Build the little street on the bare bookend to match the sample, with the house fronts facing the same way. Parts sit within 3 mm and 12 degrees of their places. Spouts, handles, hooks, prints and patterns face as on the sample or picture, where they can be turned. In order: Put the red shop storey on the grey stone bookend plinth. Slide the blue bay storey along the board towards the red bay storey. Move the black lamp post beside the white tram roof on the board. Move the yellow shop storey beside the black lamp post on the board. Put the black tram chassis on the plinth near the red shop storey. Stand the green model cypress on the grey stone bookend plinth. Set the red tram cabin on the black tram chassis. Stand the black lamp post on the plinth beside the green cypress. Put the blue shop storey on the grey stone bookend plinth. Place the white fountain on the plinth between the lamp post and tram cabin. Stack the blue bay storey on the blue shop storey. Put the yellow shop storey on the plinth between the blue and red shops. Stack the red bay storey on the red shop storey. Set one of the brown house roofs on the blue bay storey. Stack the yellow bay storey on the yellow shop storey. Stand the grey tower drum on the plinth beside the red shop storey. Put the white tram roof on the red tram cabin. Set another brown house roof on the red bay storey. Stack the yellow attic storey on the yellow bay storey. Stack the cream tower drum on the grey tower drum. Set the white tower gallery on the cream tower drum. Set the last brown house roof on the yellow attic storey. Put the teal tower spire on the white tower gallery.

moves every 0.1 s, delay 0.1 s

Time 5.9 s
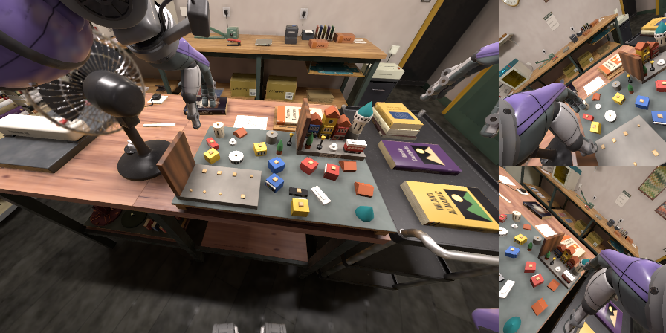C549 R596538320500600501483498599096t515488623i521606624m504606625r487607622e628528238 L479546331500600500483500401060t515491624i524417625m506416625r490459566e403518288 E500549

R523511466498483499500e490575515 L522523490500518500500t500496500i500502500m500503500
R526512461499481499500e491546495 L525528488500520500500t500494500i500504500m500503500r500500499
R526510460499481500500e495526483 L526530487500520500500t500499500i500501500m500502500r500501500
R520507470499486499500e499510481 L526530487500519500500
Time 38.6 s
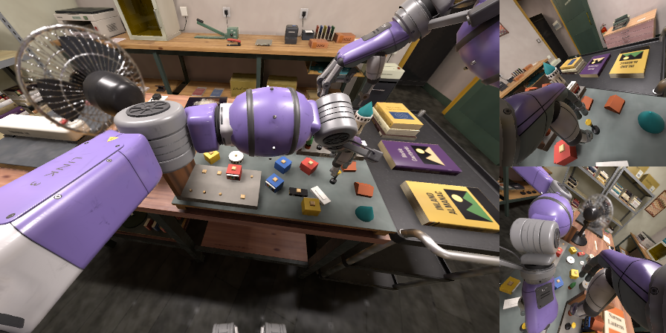C549 R554545345500600500403500526053t515513624i524581625m506581625r490540567e607530283 L563586329510599497427505431030t515476624i524432625m506431625r490460566e465540306 E500549

L452487492500497501500e454491503
L447489491500497501500e450494499
R498505495 L444493491500497501500e448496496
R497508490500499500500 L444493491500497501500e448495492
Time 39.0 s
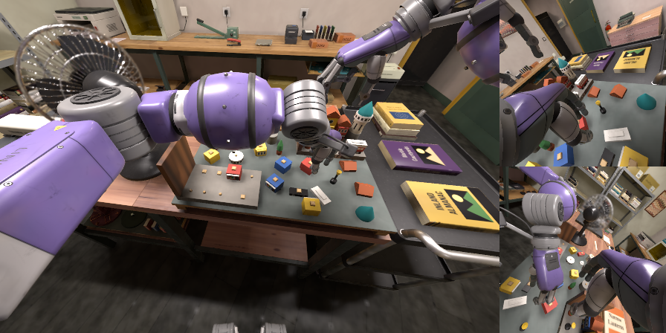C549 R554545345500600500403500526053t515513624i524581625m506581625r490540567e607530283 L545580326509600498430505429030t515476624i524432625m506431625r490460566e447536307 E500549

R495517482500498500500 L444494490499497502500e448495488
R493521476500497500500 L445493490499497502500e450494484
R492530473500497500500 L445494490e450494480
R492535472500497500500 L444494491500497501500e448494476
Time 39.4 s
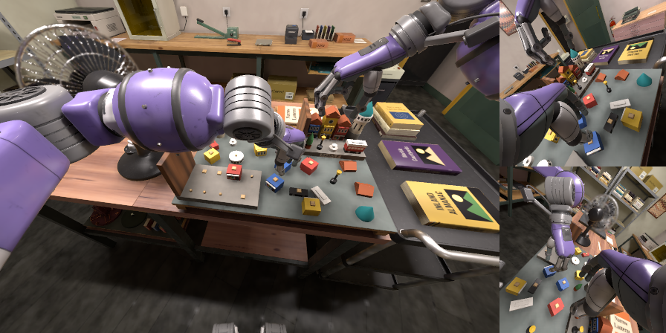C549 R551552337500600500403500523053t515513624i524581625m506581625r490540567e613534276 L519577321508600498433504425030t515476624i524432625m506431625r490460566e420534300 E500549

R492537473500497500500 L446492491500497501500
R493539473499497500500 L446490491500497502500
R492542473499496500500 L444489490499497502500
R492539473500496500500 L446488491500497501500
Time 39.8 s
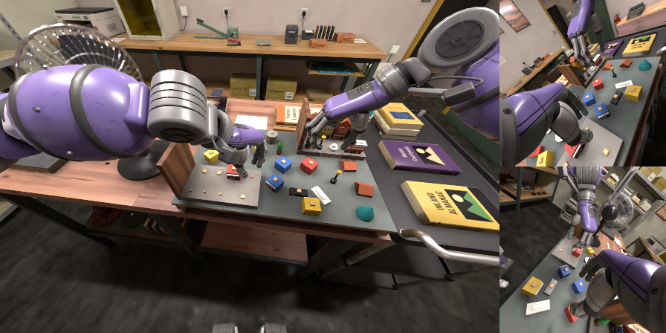C549 R549566327500600500402500520053t515513624i524581625m506581625r490540567e617538270 L499574318507600499436504423030t515476624i524432625m506431625r490460566e405532290 E500549

R492538473500497500500 L445487491500497501500
R492535473500497501500 L445485491500497502500e463488450
R492532473499497501500 L445484490499497502500
R493526473500497500500 L445482491499497501500
